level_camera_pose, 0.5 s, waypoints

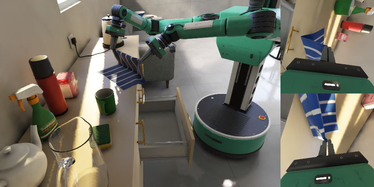R -200 392 1101, -30 92 -25, -71 -39 -59, 6. L -19 396 887, -79 55 -27, -52 -83 -19, 2. Camera 1318, -4 56 83, 100 7 0
R450598525470592475429461441006 L495599472421555473448417481002

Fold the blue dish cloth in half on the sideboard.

R442607518468591474430459442000 L487608465414547480455412488000
